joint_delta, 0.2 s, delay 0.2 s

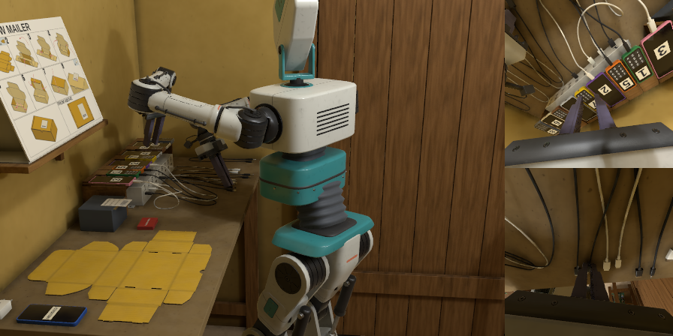R joints 86 5 -101 63 112 -98 -133, 409 -33 16, -47 -9 -88, 19 -98 0, 8. L joints 109 33 -101 89 87 -77 57, 598 160 185, 39 0 -92, 0 100 0, 28. Torso joints 358. Base. Camera -966 1360 703, 64 -71 -31, -75 -66 -2

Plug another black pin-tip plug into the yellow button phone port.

R548532514521528459497492 L474548529577517553312500 B500500500
